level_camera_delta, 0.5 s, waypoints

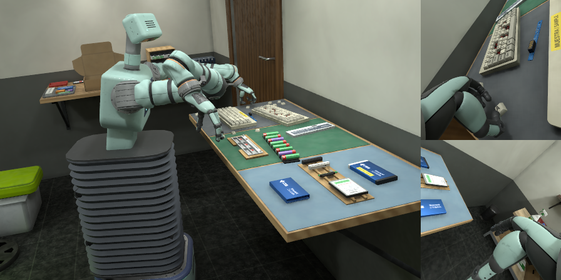R -36 361 1035, 0 100 0, 61 0 -80, 81, tips 13 -10 103, 18 89 104, 3 90 105. L 150 574 2047, 0 100 0, -94 0 35, 13, tips 14 -22 91, 14 -57 91, 6 -37 62. Base. Camera 1413, -3 35 94, 100 9 0

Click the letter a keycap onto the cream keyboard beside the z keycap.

R500500500t500500500 L499515500500500500492t500495500i501509501m500500500 B500500500
